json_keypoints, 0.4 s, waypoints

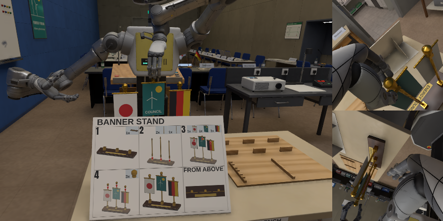R 407 -427 293, 23 91 33, -10 36 -93, 104, tips 9 -10 133, 25 112 135, 7 113 135, -11 113 131. L 479 -48 352, -1 -1 -100, -97 26 1, 30, tips 15 -27 134, 25 -74 136, 6 -73 136, -11 -69 132. Base. Camera 1476 -156 509, -94 16 -31, 16 99 2
{"right": {"points": [379.3, -536.9, 252.8, 413.2, -449.7, 350.1, 400.4, -404.7, 235.6], "thumb": [8.8, -10.0, 133.1], "index": [24.9, 112.3, 134.9], "middle": [6.5, 112.7, 135.3], "ring": [-11.4, 113.1, 131.3]}, "left": {"points": [480.0, -46.7, 472.1, 454.5, -41.2, 352.3, 503.2, -54.1, 351.9], "thumb": [14.7, -27.1, 133.9], "index": [24.7, -74.1, 135.5], "middle": [6.4, -73.1, 135.7], "ring": [-11.3, -69.3, 131.5]}, "base": [0.0, 0.0, 0.000]}

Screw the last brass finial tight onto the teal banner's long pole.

{"right": {"points": [379.2, -537.8, 252.6, 413.1, -450.6, 349.9, 400.3, -405.6, 235.4]}, "left": {"points": [479.7, -48.7, 472.5, 458.3, -65.2, 352.7, 499.9, -33.5, 352.3], "thumb": [14.2, -26.8, 133.9], "index": [24.8, -75.2, 135.5], "middle": [6.4, -74.4, 135.6], "ring": [-11.3, -75.9, 131.5]}, "base": [0.0, -0.2, 0.000]}
